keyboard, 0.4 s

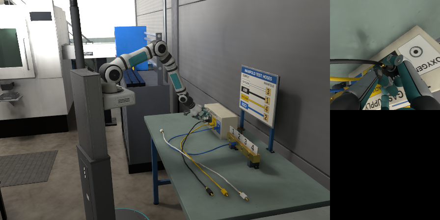R 283 699 1932, 64 76 11, 75 -65 13, 39, tips 0 28 100, 12 -11 145, 16 21 108, -16 22 108, -10 -9 145. Base. Camera 776, -1 30 95, 100 2 0

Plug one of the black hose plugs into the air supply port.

> d10 r3 w2 x1
